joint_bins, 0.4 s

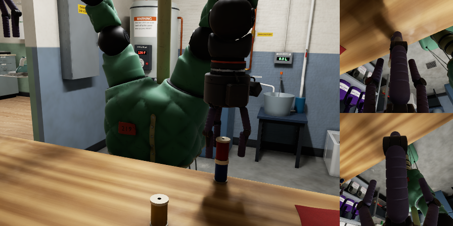R joints -10 16 13 85 -21 72 18, 530 -172 1173, 0 0 -100, 0 -100 0, 102. L joints 17 16 20 100 -29 42 5, 472 335 970, 0 0 -100, 0 -100 0, 60. Torso joints 266. Camera 1004 427 1166, -91 -35 -23, -36 93 2

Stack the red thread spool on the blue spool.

128 128 128 128 128 128 128 255 118 112 115 127 141 157 119 255 128
